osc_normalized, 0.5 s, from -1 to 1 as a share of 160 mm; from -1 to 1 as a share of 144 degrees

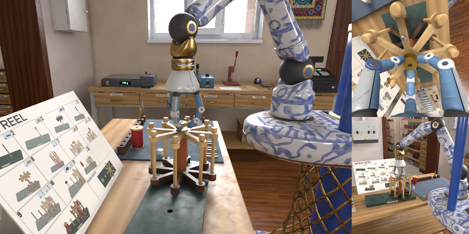R 450 254 196, 0 1 -100, -64 77 0, 25, tips 0 -21 145, 21 11 146, -14 9 145. Base. Camera 420 903 405, 7 -96 -28, -100 -7 0

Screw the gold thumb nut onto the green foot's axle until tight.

[-0.002, -0.002, 0.003, -0.001, -0.001, 0.421, 0.87, 0.000, 0.009, 0.002, 0.000, 0.000, 0.000, -0.001, -0.011, -0.002, 0.000, 0.000, 0.000]
